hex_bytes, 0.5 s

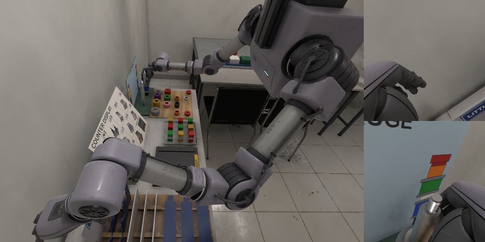R -214 686 1147, -25 94 -24, -65 2 76, 21, tips 15 18 124, 22 63 126, 5 45 66, -12 42 58, -27 39 53. L -218 487 158, 0 100 2, 100 0 2, 96, tips 15 12 123, 26 -105 124, 5 -106 125, -16 -106 122, -40 -102 103. Base. Camera 1633, 5 68 74, 100 -7 0

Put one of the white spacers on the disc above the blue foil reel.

6E57E67997FB80381DC147F475F80F80E88D8198008007EE7FF7F0802800800800800800800800800800000800800800800800800800800800800800800800800800800800800
